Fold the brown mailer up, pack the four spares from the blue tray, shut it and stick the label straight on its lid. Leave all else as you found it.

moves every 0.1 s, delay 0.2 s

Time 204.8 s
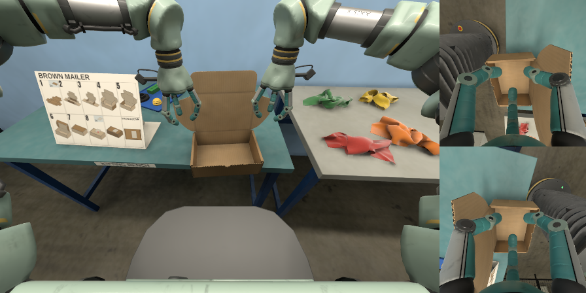C547 R543569352500600495471495404045t500470647i526515647m474515647e596517308 L473569348501600495460505591044t500530647i526485646m474485647e417506306 E500547

R511470533499473501500 L484470531499527499500
R513477544499482501500 L481478541499518499500
R512488549500490501500 L481489547
R508507540 L485507539500505500500
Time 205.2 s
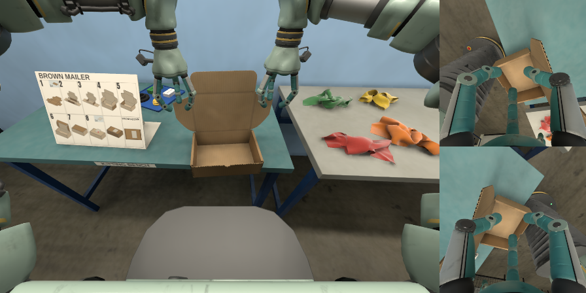C547 R546560361500600493502493400045t500470647i526515647m474515647e588511309 L469560356500600494489506599044t500530647i526485646m474485647e421503306 E500547

R505523527 L491523526
R502530513 L496530513501501500500
R501530505 L499530504
R500521500 L499521500
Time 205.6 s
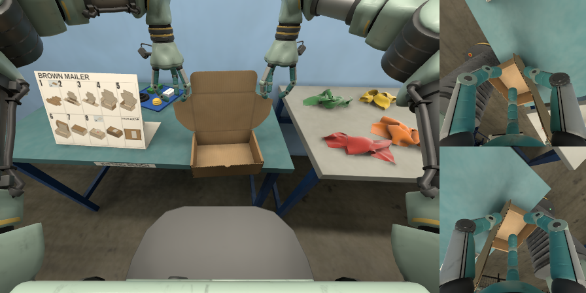C547 R548565371500600493506493400045t500470647i526515647m474515647e581515313 L465565366500600493494507600044t500530647i526485646m474485647e426508310 E500547

L499512499
R500505498
hold
L500500498
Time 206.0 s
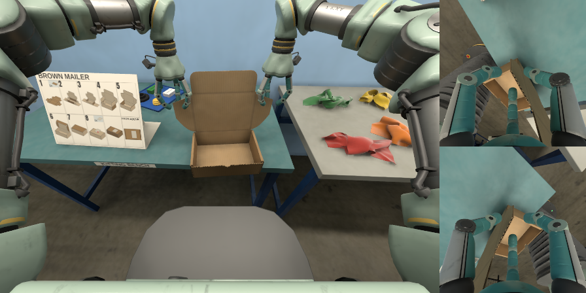C547 R548570372500600494506494400045t500470647i526515647m474515647e583518314 L465570366500600494494506600044t500530647i526485646m474485647e424511311 E500547

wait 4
R500499497 L500499497
hold
hold
R500498498
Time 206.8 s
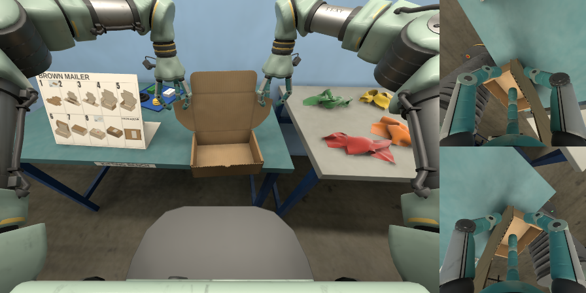C547 R548571372500600494506494400045t500470647i526515647m474515647e583518314 L465571366500600494494506600044t500530647i526485646m474485647e424511311 E500547

hold
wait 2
R500499501498499500500t500506500i496497500m505497500 L499499501498500500500t500494500i497502501m505503500
R500499504496499499500 L499499503496500500500
R499500504t500506500i495497500m505497500 Lt500494500m505503500
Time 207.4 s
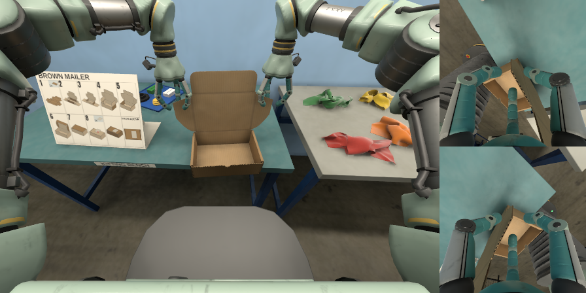C547 R548571371500600494506494400045t500470647i526515647m474515647e583518314 L465571366500600494494506600044t500530647i526485646m474485647e424511312 E500547

Rt500506500i495498500m505497500 Lt500494500i495503500m505503500
R499499500499500500500t500506500i495498500m505497500 L500499500t500494500i495503500m505503500
Rt500506500i495498500m505497500 Lt500494500i495503500m505503500
Rt500506500i495497500m505497500 Lt500494500i495503500m505503500
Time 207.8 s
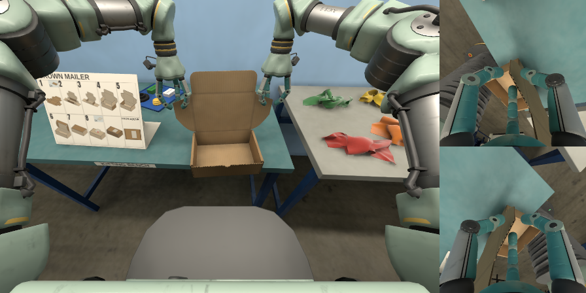C547 R548571373501599490507490401030t500478647i520512647m480512647e579518315 L465571367500600490494510599031t500522647i521487647m480489647e426511312 E500547

R500499497500501500500t500506500i496497500m505497500 L500499498500499500500t500494500i495503500m505503500
R500499495500507499500t500506500i495497500m505497500 L501499495500493500500t500494500i495503500m505503500
R500499492501514499500t500506500i495497500m505497500 L501499492500486501500t500494499i495503499m505503499
R499498488502523498500t500506500i495497500m505497500 L503498488501477502500t500494499i495504499m505503499
